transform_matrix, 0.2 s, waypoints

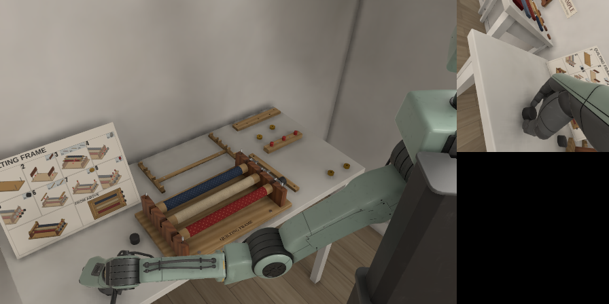R 8 749 841, 33 -8 -94, 25 97 0, 20, tips 20 29 148, 20 83 150, 8 53 89, -13 48 79. Base. Camera -602 395 1871, 77 4 -63, 8 -100 4
matrix: -0.910 0.249 0.331 0.008 0.234 0.969 -0.085 0.749 -0.341 0.000 -0.940 0.841; gripper: 0.020; thumb: 0.020 0.029 0.148; index: 0.020 0.083 0.150; middle: 0.008 0.053 0.089; ring: -0.013 0.048 0.079
base: 0.000 0.000 0.000

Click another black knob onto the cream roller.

gripper: 0.015; thumb: 0.020 0.032 0.148; index: 0.021 0.079 0.150; ring: -0.014 0.048 0.080
base: 0.000 0.000 0.001
